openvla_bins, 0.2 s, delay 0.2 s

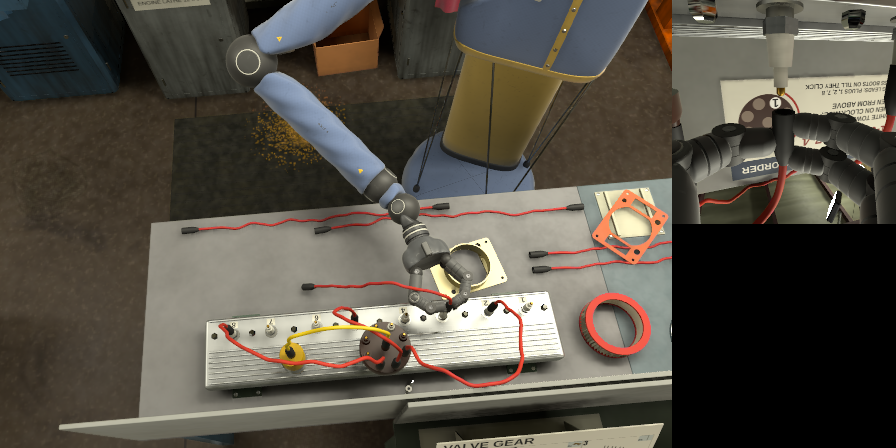R 256 190 1215, 35 86 -38, 93 -36 5, 9, tips 0 -17 157, 15 15 159, -15 14 159. Base. Camera 1350, -3 -41 -91

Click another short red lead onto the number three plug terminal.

127 132 134 128 125 129 0 128 128 128 128 128 128 128 128 128 128 128 128
